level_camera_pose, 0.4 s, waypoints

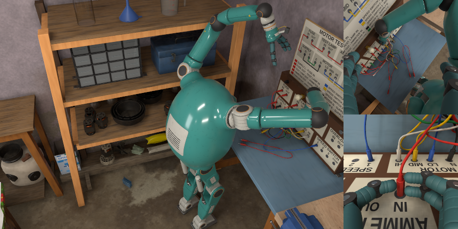R 804 1180 1274, 23 97 7, -35 1 94, 10, tips 0 -15 129, 12 13 130, -12 13 130. L 531 737 1279, 47 85 -24, -60 11 -79, 126, tips 0 75 145, 12 -74 147, -12 -74 147. Base. Camera 1350, 0 66 75, 100 0 0
R701795569523597507465501594010t500500500i500500500m500500500 L633684570547585476440511421126t500500500i500500500m500500500 B500500500

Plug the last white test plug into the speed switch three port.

R688789567520597510454501589020t500496501i500505501m500505501
